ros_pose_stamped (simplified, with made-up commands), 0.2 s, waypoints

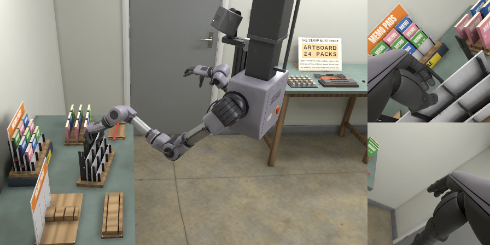R 537 -354 295, 55 -21 -80, 83 24 51, 96, tips 15 -12 123, 26 105 124, 5 106 125, -16 106 122, -40 102 103. L 674 359 161, 12 8 -99, -91 -39 -14, 14, tips 15 -32 124, 22 -62 125, 5 -61 126, -12 -62 121, -31 -62 109. Base. Camera -495 1460 1189, 44 -75 -50, -84 -54 6
right_pose: {position: {x: 0.5373, y: -0.3541, z: 0.2954}, orientation: {x: 0.608, y: 0.730, z: 0.101, w: 0.296}}
right_gripper: {position: 0.0960}
right_thumb: {thumb_x: 0.0150, thumb_y: -0.0121, thumb_z: 0.1231}
right_index: {index_x: 0.0259, index_y: 0.1055, index_z: 0.1244}
right_middle: {middle_x: 0.0050, middle_y: 0.1064, middle_z: 0.1253}
right_ring: {ring_x: -0.0161, ring_y: 0.1062, ring_z: 0.1217}
right_little: {little_x: -0.0397, little_y: 0.1020, little_z: 0.1032}
left_pose: {position: {x: 0.6745, y: 0.3586, z: 0.1610}, orientation: {x: -0.834, y: 0.547, z: -0.026, w: 0.067}}
left_gripper: {position: 0.0143}
left_thumb: {thumb_x: 0.0150, thumb_y: -0.0323, thumb_z: 0.1245}
left_index: {index_x: 0.0218, index_y: -0.0617, index_z: 0.1254}
left_middle: {middle_x: 0.0050, middle_y: -0.0614, middle_z: 0.1257}
left_ring: {ring_x: -0.0121, ring_y: -0.0618, ring_z: 0.1213}
left_little: {little_x: -0.0313, little_y: -0.0625, little_z: 0.1088}
base: {forward: 0.0000, left: 0.0000, turn_left: 0.000}

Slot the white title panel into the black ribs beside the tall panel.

right_pose: {position: {x: 0.5374, y: -0.3542, z: 0.2956}, orientation: {x: 0.608, y: 0.730, z: 0.101, w: 0.296}}
right_thumb: {thumb_x: 0.0150, thumb_y: -0.0120, thumb_z: 0.1231}
right_index: {index_x: 0.0259, index_y: 0.1054, index_z: 0.1244}
right_ring: {ring_x: -0.0161, ring_y: 0.1062, ring_z: 0.1218}
left_pose: {position: {x: 0.6679, y: 0.3548, z: 0.1760}, orientation: {x: -0.834, y: 0.547, z: -0.026, w: 0.067}}
left_gripper: {position: 0.0148}
left_thumb: {thumb_x: 0.0149, thumb_y: -0.0325, thumb_z: 0.1244}
left_index: {index_x: 0.0216, index_y: -0.0620, index_z: 0.1260}
left_middle: {middle_x: 0.0050, middle_y: -0.0608, middle_z: 0.1257}
left_ring: {ring_x: -0.0123, ring_y: -0.0618, ring_z: 0.1213}
left_little: {little_x: -0.0307, little_y: -0.0618, little_z: 0.1088}
base: {forward: -0.0001, left: -0.0001, turn_left: 0.000}
